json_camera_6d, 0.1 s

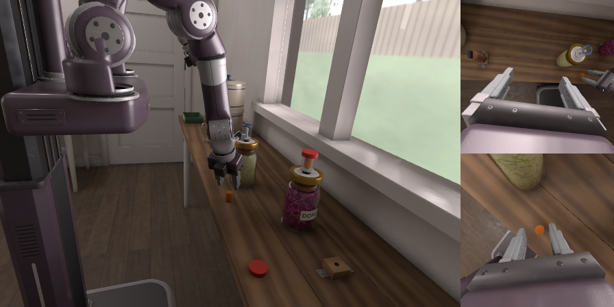R -5 94 874, 10 72 69, 91 21 -35, 47. L -87 -281 1056, 40 83 38, 14 36 -92, 94. Base. Camera 1219, 7 -93 -35
{"right": {"position": [-0.005, 0.094, 0.874], "rotation": [0.398, -0.662, 0.635, 0.912, 0.212, -0.351], "gripper": 0.047}, "left": {"position": [-0.087, -0.281, 1.056], "rotation": [0.906, -0.422, -0.025, 0.141, 0.358, -0.923], "gripper": 0.094}, "base": [0.000, 0.000, 0.000]}

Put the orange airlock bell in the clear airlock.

{"right": {"position": [-0.005, 0.095, 0.874], "rotation": [0.397, -0.663, 0.635, 0.912, 0.209, -0.353], "gripper": 0.047}, "left": {"position": [-0.088, -0.281, 1.056], "rotation": [0.906, -0.422, -0.025, 0.141, 0.358, -0.923], "gripper": 0.094}, "base": [0.000, 0.000, 0.000]}
